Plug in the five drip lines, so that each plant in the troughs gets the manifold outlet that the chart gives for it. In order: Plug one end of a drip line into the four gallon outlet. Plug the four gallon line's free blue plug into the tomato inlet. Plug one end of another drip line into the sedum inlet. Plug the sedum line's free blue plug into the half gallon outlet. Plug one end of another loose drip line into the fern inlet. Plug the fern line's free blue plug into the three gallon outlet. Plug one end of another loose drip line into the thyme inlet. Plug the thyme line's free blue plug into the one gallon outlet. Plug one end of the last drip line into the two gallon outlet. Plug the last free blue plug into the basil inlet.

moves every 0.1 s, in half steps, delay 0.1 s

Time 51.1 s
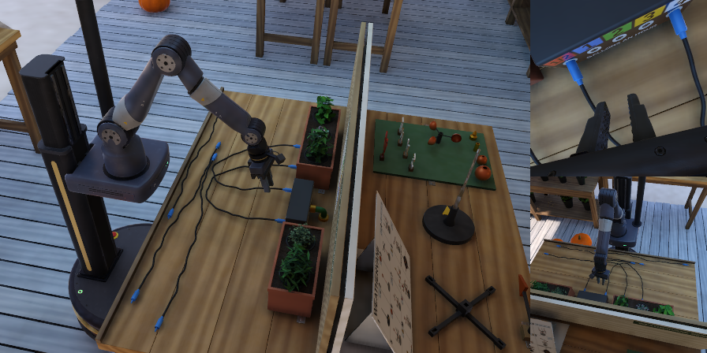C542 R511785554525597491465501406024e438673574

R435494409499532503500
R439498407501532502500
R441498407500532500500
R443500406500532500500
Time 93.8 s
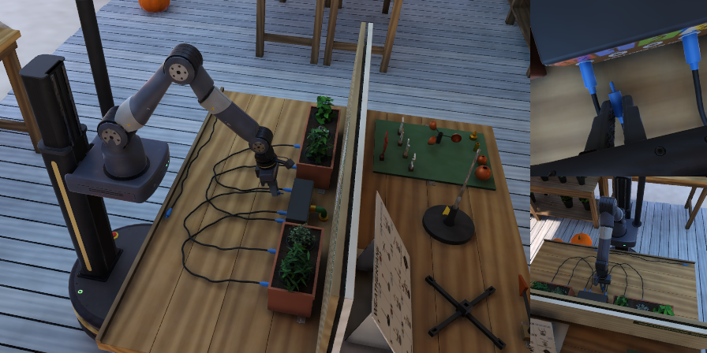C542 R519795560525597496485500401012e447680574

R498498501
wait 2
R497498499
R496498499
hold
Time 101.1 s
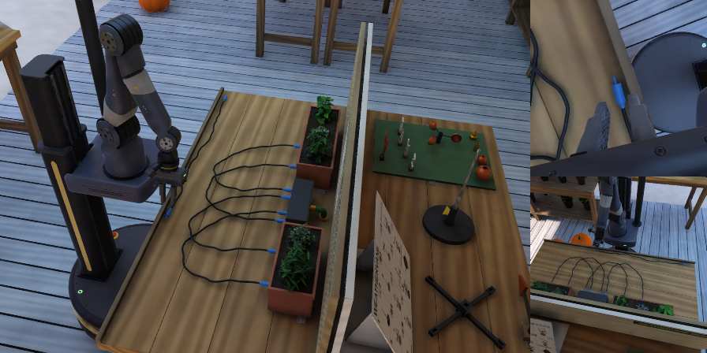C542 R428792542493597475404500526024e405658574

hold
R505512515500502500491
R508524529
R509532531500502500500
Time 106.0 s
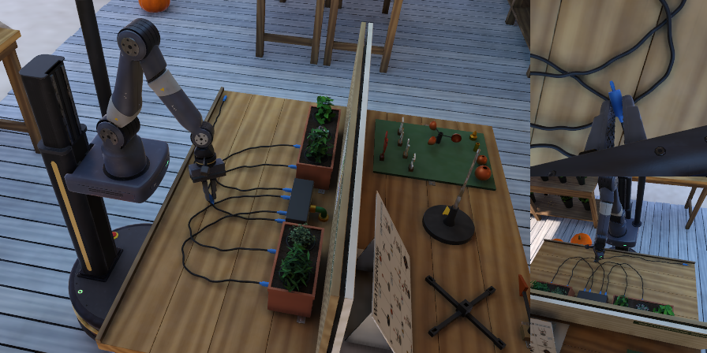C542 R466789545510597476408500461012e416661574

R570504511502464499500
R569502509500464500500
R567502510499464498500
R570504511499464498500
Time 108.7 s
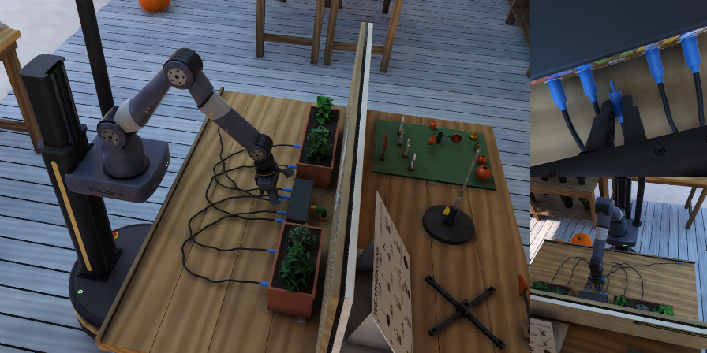C542 R519796549525597495480500402012e446680569

R512498485
R514498491
R515498495
R516498496499500498500
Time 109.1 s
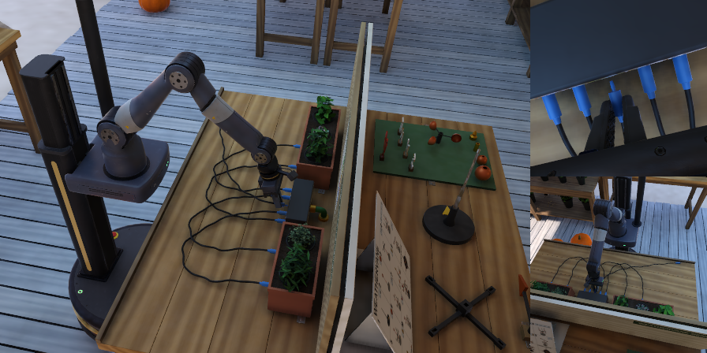C542 R522796546525597495480500402012e448682567

R518498496
R524498496498500494500
R528498494
R530498494499498492500
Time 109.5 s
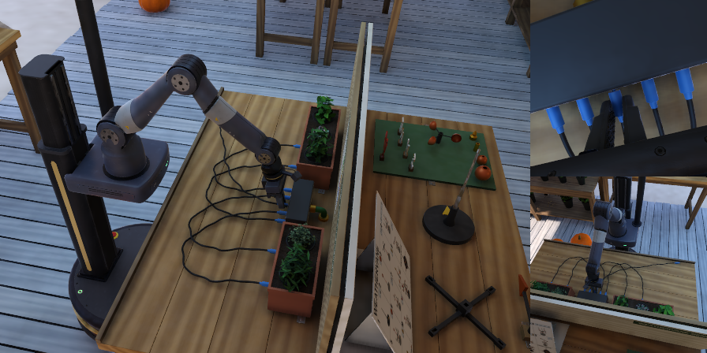C542 R525796546525597494480500402012e449684567

R534498494
hold
R526498495
hold
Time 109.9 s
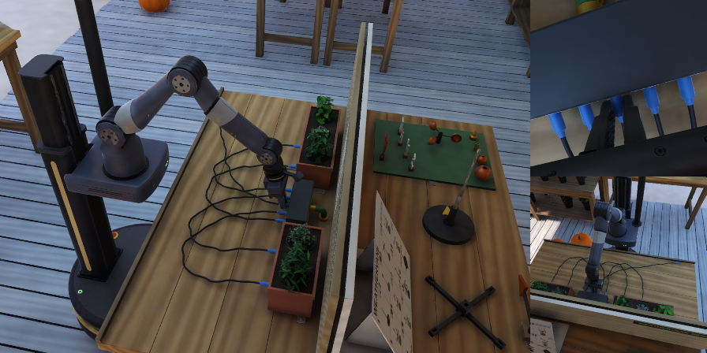C542 R526796545525597495480500402012e450685566

hold
R510498498498500494500
R496498501499500498500
R494498502
hold
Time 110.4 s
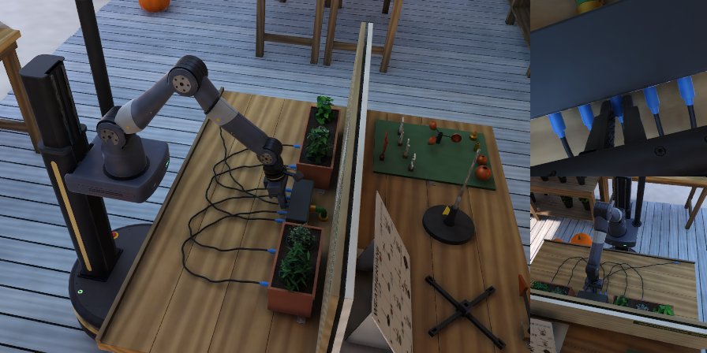C542 R526796545525597495480500402012e450684567

hold
R496498501500500500512
hold
hold
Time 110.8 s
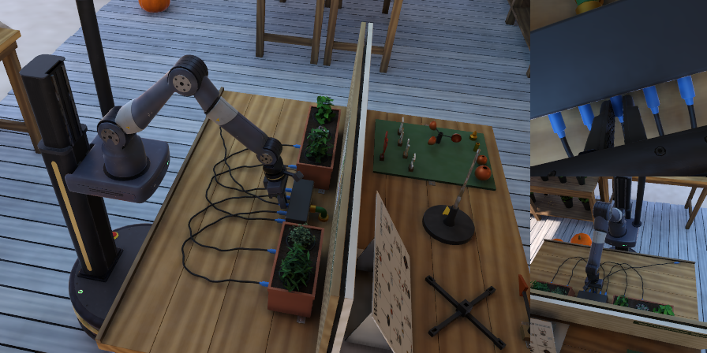C542 R526796545525597494480500402013e450684567

hold
hold
hold
R477482508
R457466518
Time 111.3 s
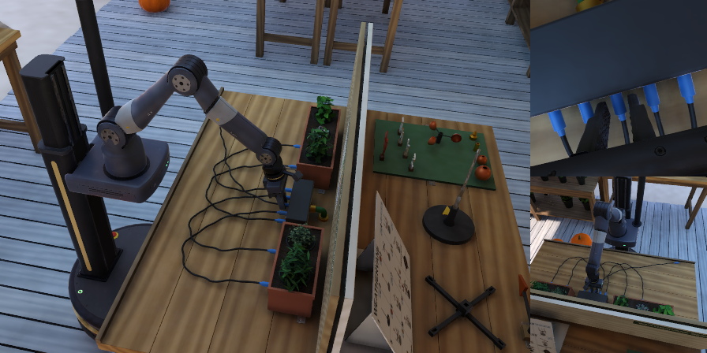C542 R525795546525597495480500402024e450684567

R442458538500490500500
R436460559500480500500
R441466577500472500500
R446476586500468500500
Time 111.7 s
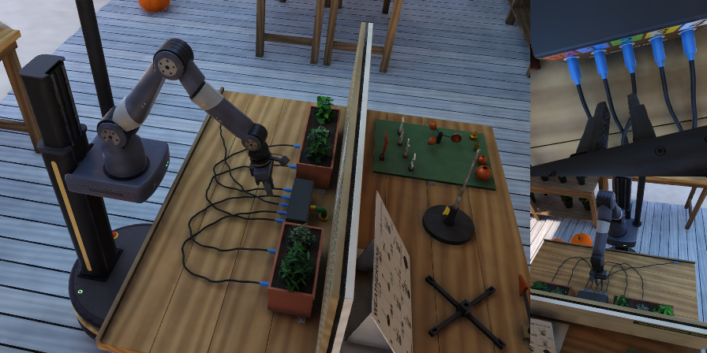C542 R513787556526596497490499401024e440674572

R452486596503468501500
R457492599503468501500
R462496601500466500500
R465498602500466500500
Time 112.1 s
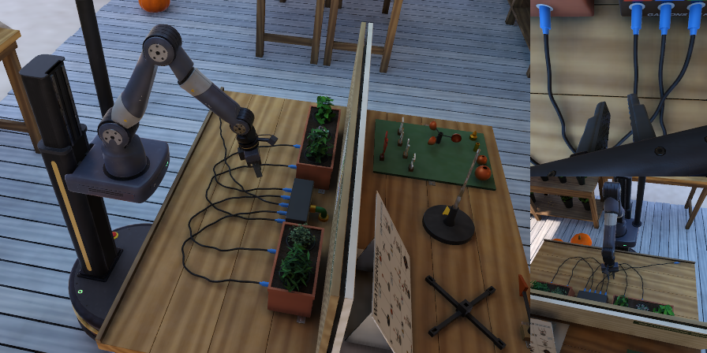C542 R504784574526597503511500401024e431667580

R466500600501468502500
R467502601501468502500
R467500601502468499500
R465500602502468499500
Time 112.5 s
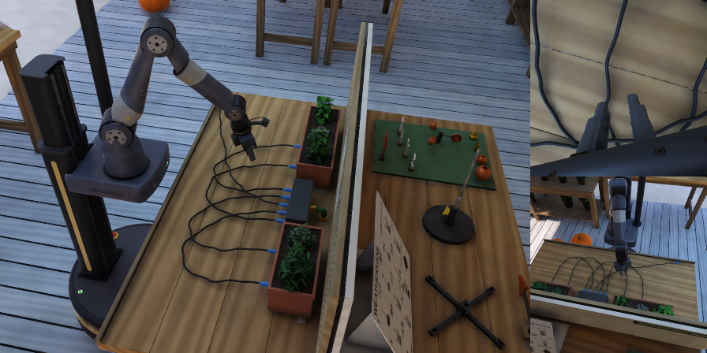C542 R496785599524597509538499408024e427665588

R465500602502466499500
R464502600501466502500
R465500602501468502500
R466500600502468499500
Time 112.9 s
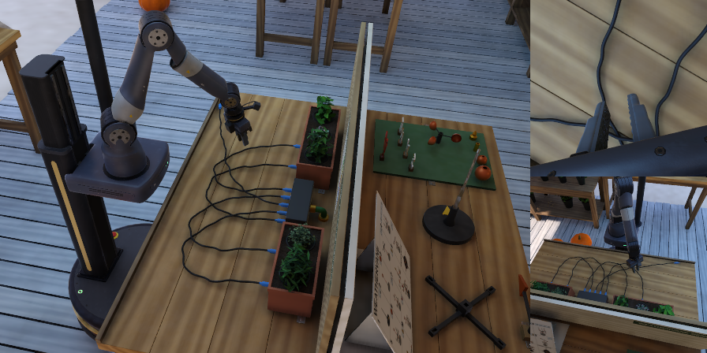C542 R489785621520597515560499420024e424664596

R466500600502468499500
R466500600503468501500
R466500600501466502500
R467500601500466500500
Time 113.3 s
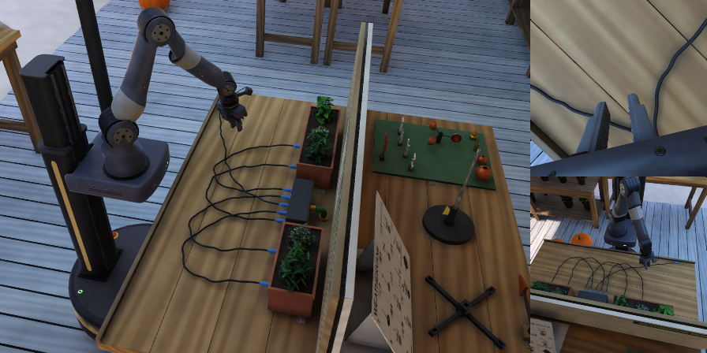C542 R482785643516597520577500436024e423665605

R465500602502466499500
R464502600502468499500
R464502600502468499500
R464502600501466502500
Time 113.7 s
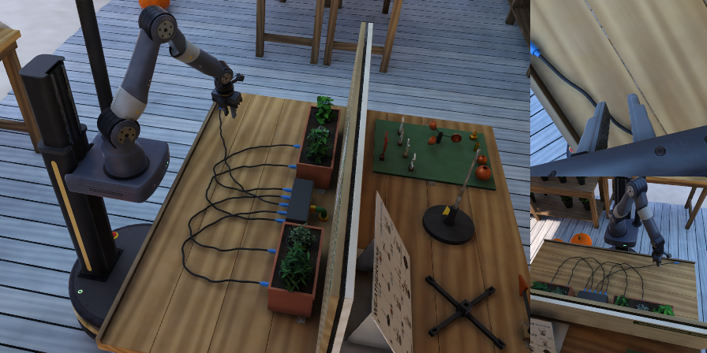C542 R474786666511597523591499457024e422668614

R465504598501466502500
R465508598502468499500
R466516595502468499500
R468520588503468501500
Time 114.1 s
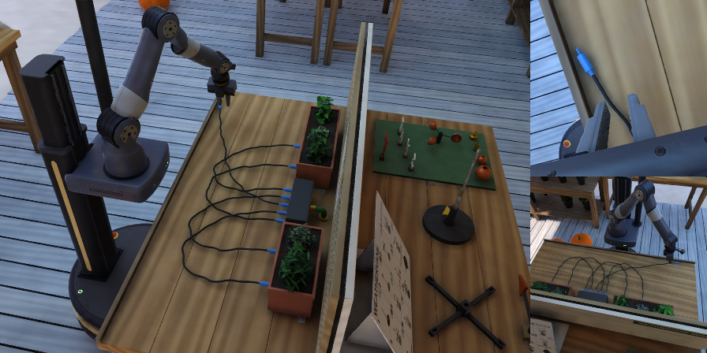C542 R468787685506597525598500478024e422673625

R476522568503472501500
R481518547500476500500
R489510523500486500500
hold
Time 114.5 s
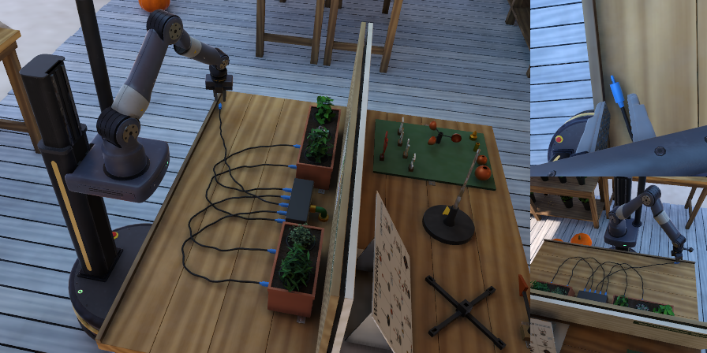C542 R463792701500597525600500500024e423680635

hold
hold
hold
R501500497
hold
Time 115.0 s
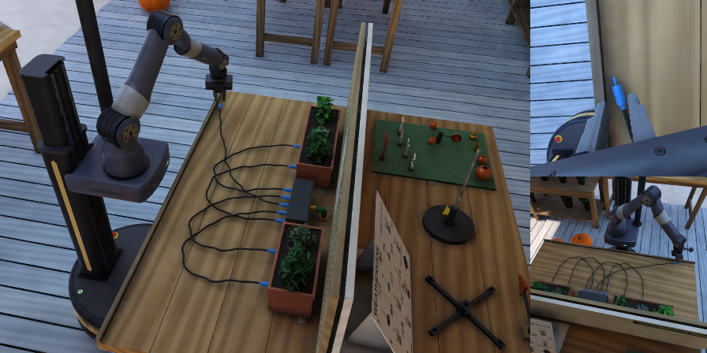C542 R462792702499597526600500502024e424680636

hold
R499498496
hold
R499498498
R500510500500500500495
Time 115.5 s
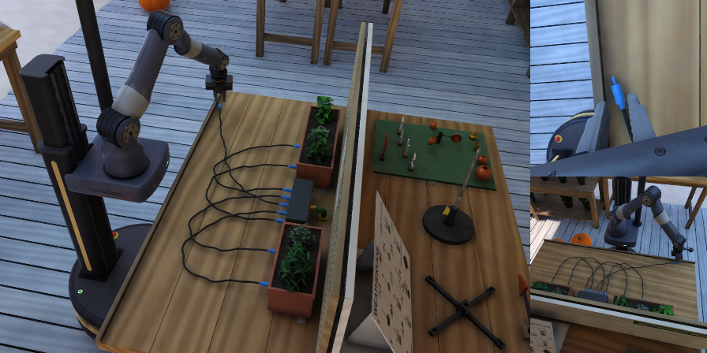C542 R462792701499597526600500502024e424680636

R498530501
R498542501500498500500
R500538500
R502526499
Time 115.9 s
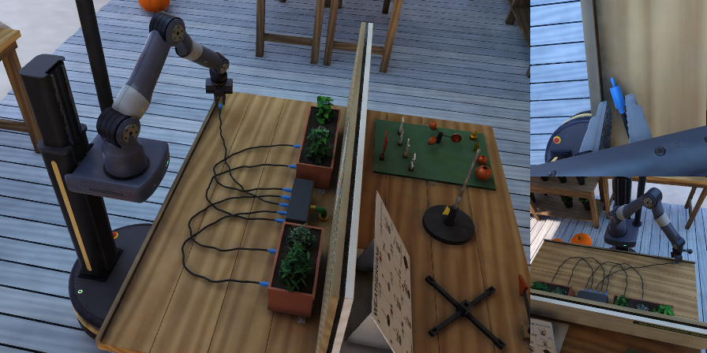C542 R462798702499597525600500502019e425683638

R504510499
R504502501
R503502503
R499506504
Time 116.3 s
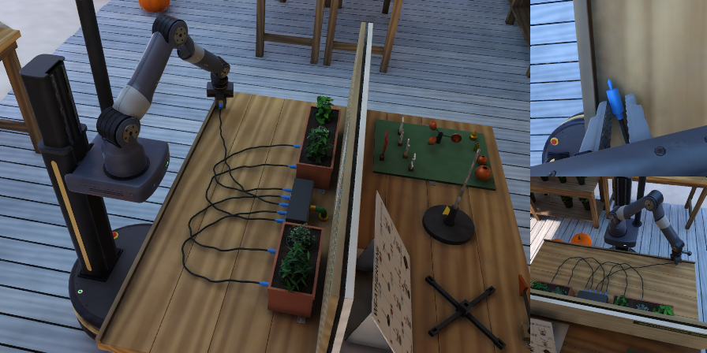C542 R463801702499597526600500503019e427685640

R499506503
R500504500
R499502498
hold
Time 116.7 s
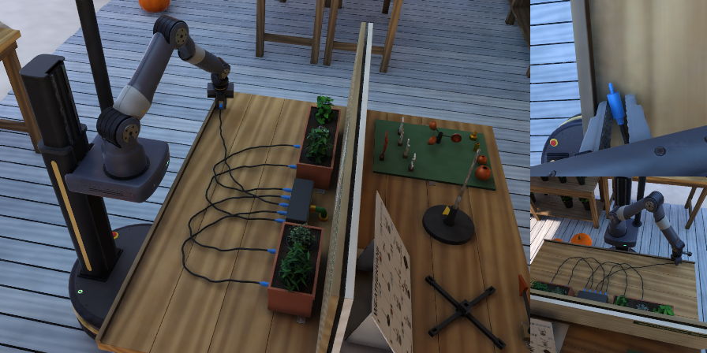C542 R463803703499597525600500503019e427687640

hold
R499500498500500500481
hold
hold
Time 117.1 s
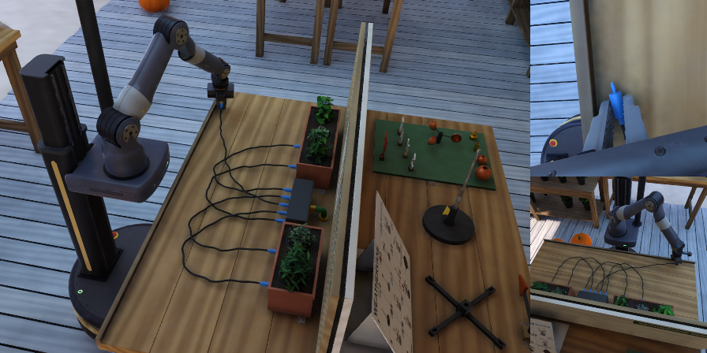C542 R464803703499597526600500503013e427687640

hold
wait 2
R502476495
R508454493500502500500
R523446487502512499500
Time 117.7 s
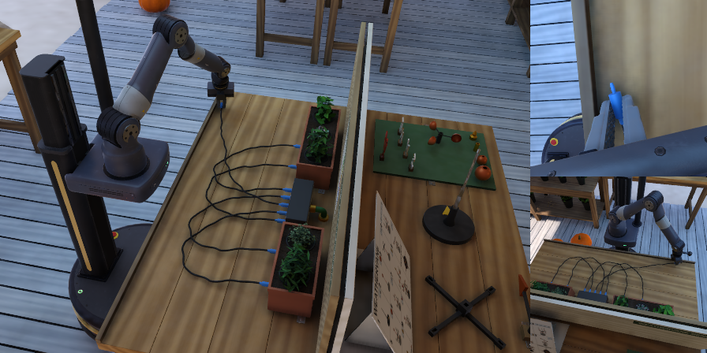C542 R464800702499597526600500502012e427686640

R536452481500524500500
R546462475500532500500
R551472471500536500500
R554482468500538500500
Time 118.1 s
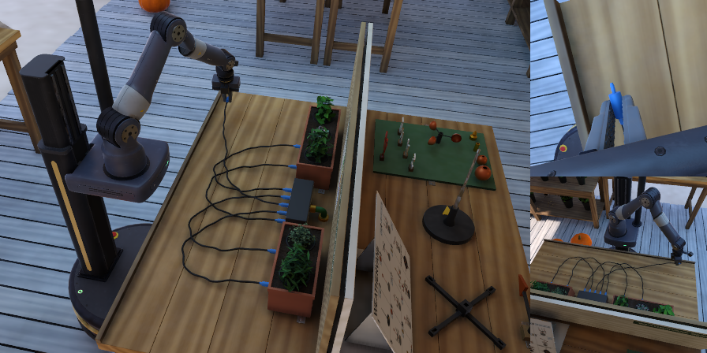C542 R472791698504597526599500484012e427681634

R557486469499538498500
R559492468499538498500
R558496466500538500500
R557498464500538500500
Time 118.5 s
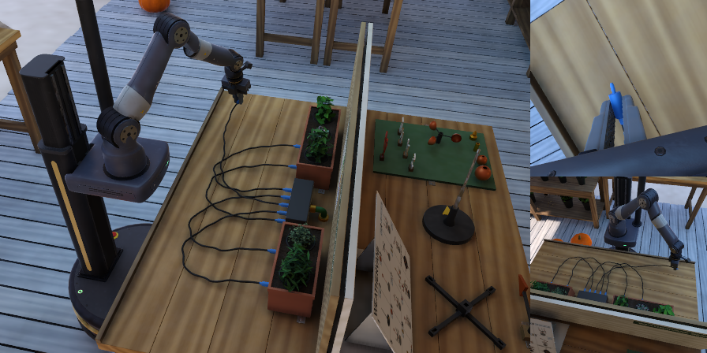C542 R485789691511597523590500456012e430681631

R556500467499538498500
R554502468499536498500
R557502464500538500500
R556500467500538500500
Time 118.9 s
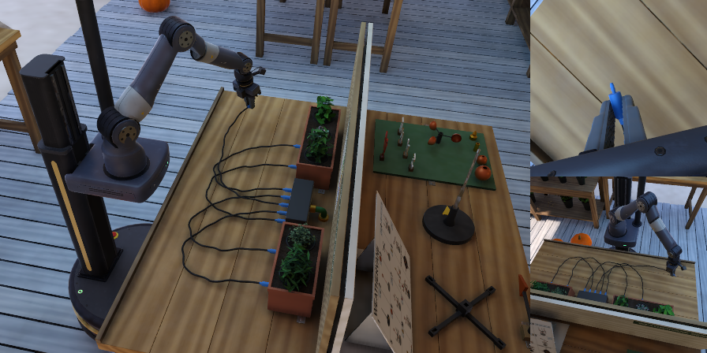C542 R497789684517597519574500433012e434683629

R557500464500538500500
R555502465499538498500
R558502466499538498500
R556504467500538500500
